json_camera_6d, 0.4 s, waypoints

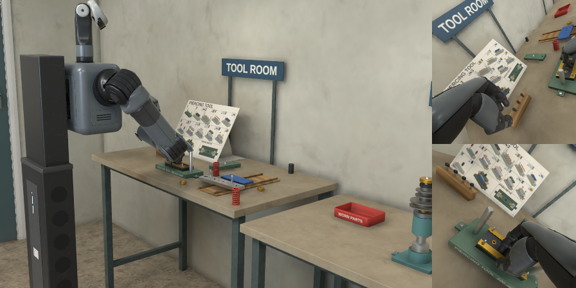R -194 78 2286, 0 97 23, 76 -14 63, 12, tips 17 32 124, 25 60 125, 6 61 124, -14 43 56. L -329 -135 2512, -1 98 20, -98 3 -21, 18, tips 17 -30 123, 25 -64 124, 6 -64 125, -13 -40 67. Base. Camera 1393, 1 -98 -20
{"right": {"position": [-0.194, 0.078, 2.286], "rotation": [-0.648, -0.173, 0.741, 0.761, -0.144, 0.632], "gripper": 0.012, "thumb": [0.017, 0.032, 0.124], "index": [0.025, 0.060, 0.125], "middle": [0.006, 0.061, 0.124], "ring": [-0.014, 0.043, 0.056]}, "left": {"position": [-0.329, -0.135, 2.512], "rotation": [0.206, 0.195, -0.959, -0.978, 0.027, -0.205], "gripper": 0.018, "thumb": [0.017, -0.030, 0.123], "index": [0.025, -0.064, 0.124], "middle": [0.006, -0.064, 0.125], "ring": [-0.013, -0.040, 0.067]}, "base": [0.000, 0.000, 0.000]}

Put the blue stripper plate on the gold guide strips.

{"right": {"position": [-0.194, 0.077, 2.285], "rotation": [-0.642, -0.174, 0.747, 0.767, -0.143, 0.626], "gripper": 0.020, "thumb": [0.017, 0.028, 0.124], "index": [0.025, 0.065, 0.124], "middle": [0.006, 0.065, 0.124], "ring": [-0.013, 0.041, 0.063]}, "left": {"position": [-0.329, -0.135, 2.512], "rotation": [0.209, 0.195, -0.958, -0.978, 0.025, -0.208], "gripper": 0.018, "thumb": [0.017, -0.030, 0.123], "index": [0.025, -0.064, 0.124], "middle": [0.006, -0.064, 0.125], "ring": [-0.013, -0.040, 0.066]}, "base": [0.000, 0.000, 0.000]}
